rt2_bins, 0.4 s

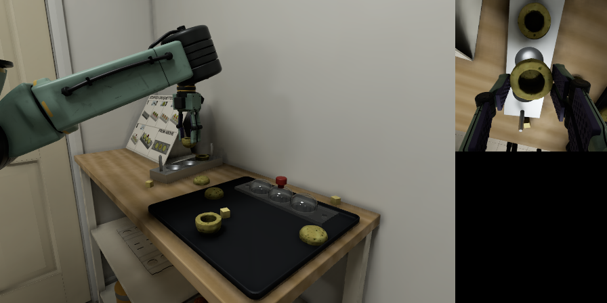R 725 271 128, 0 0 -100, 35 -94 0, 51. Base. Camera 298 -487 281, 60 76 -23, 78 -62 0

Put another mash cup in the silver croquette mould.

0 127 130 127 128 128 128 149 128 128 128
